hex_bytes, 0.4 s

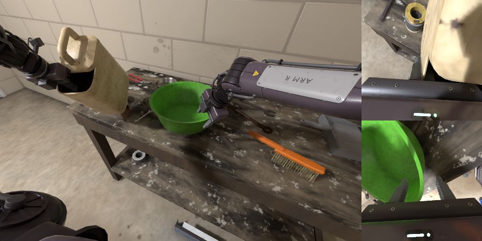R 91 407 473, -26 91 34, 30 41 -86, 59. L -414 305 529, 14 82 55, 99 -15 -2, 3. Head 26 41. Camera 1411, 0 67 75, 100 0 0

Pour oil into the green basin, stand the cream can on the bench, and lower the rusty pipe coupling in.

7F38219DE800800800759800800800800800800FFF800800
